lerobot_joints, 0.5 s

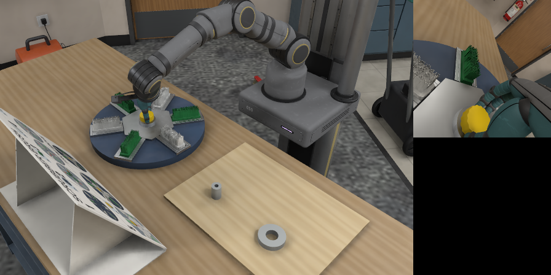R joints 13 48 16 61 -41 97 130, 528 -132 55, 0 -1 -100, -58 -81 1, 32, tips 11 17 104, 19 62 105, 3 62 105. Torso joints 489. Base. Camera 1036 654 726, -53 -56 -63, -73 69 0
{"j1.pos": 12.9, "j2.pos": 47.8, "j3.pos": 15.8, "j4.pos": 60.7, "j5.pos": -41.3, "j6.pos": 96.6, "j7.pos": 130.2, "grip.pos": 40, "thumb_x.pos": 10.5, "thumb_y.pos": 17.1, "thumb_z.pos": 104.1, "index_x.pos": 18.5, "index_y.pos": 61.5, "index_z.pos": 105.1, "middle_x.pos": 3.4, "middle_y.pos": 61.7, "middle_z.pos": 104.8, "t1.pos": 489.3, "forward.pos": 0.0, "left.pos": 0.0, "turn_left.pos": 0.0}

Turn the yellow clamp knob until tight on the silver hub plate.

{"j1.pos": 13.1, "j2.pos": 47.6, "j3.pos": 16.0, "j4.pos": 61.0, "j5.pos": -41.2, "j6.pos": 96.4, "j7.pos": 129.5, "grip.pos": 52, "thumb_x.pos": 10.7, "thumb_y.pos": 11.3, "thumb_z.pos": 104.4, "index_x.pos": 18.9, "index_y.pos": 67.5, "index_z.pos": 105.3, "middle_x.pos": 3.3, "middle_y.pos": 67.2, "middle_z.pos": 105.0, "t1.pos": 489.3, "forward.pos": 0.0, "left.pos": 0.0, "turn_left.pos": 0.0}
